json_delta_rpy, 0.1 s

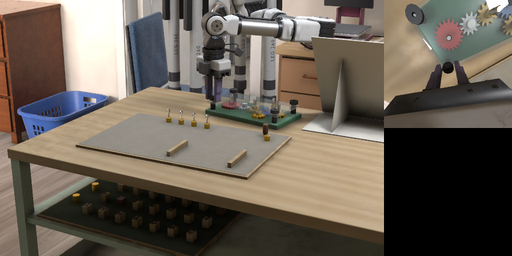R 584 -275 59, 0 0 -100, 96 28 0, 31. Base. Camera 2339 -992 604, -89 33 -32, 35 94 -1

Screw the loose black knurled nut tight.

{"arm": {"position": {"x": 0.5, "y": 0.1, "z": 0.0}, "rotation": {"roll": 0.0, "pitch": 0.0, "yaw": 11.0}}}
